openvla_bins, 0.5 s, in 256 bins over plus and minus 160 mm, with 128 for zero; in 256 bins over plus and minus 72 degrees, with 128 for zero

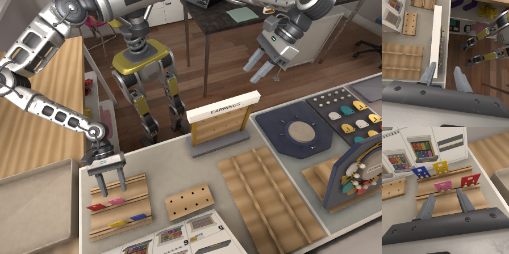R -260 216 602, 24 97 8, -96 25 -13, 52. L 186 -166 542, -46 57 68, -21 -81 55, 45. Base. Camera 1491, -3 -55 -83

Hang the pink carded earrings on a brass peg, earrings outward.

131 139 129 128 128 127 122 128 128 128 128 128 128 103 128 128 128
